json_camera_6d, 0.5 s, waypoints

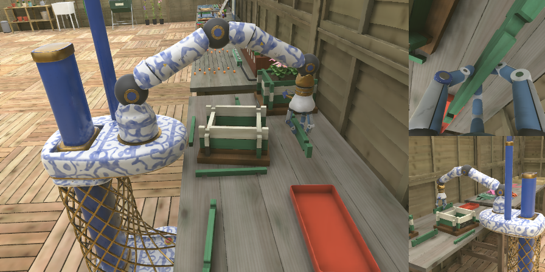R 359 -22 1093, 4 87 49, 100 -2 -5, 27, tips 0 -13 148, 21 14 146, -22 15 146. Base. Camera 661, -5 -87 -49
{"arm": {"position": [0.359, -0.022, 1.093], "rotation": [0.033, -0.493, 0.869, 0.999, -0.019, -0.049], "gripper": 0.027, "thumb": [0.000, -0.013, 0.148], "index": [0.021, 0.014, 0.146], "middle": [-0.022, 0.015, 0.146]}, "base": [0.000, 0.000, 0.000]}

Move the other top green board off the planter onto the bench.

{"arm": {"position": [0.400, 0.060, 1.109], "rotation": [0.006, -0.492, 0.871, 0.999, -0.040, -0.030], "gripper": 0.013, "thumb": [0.000, 0.002, 0.140], "index": [0.018, 0.005, 0.144], "middle": [-0.019, 0.004, 0.143]}, "base": [0.000, 0.000, 0.000]}
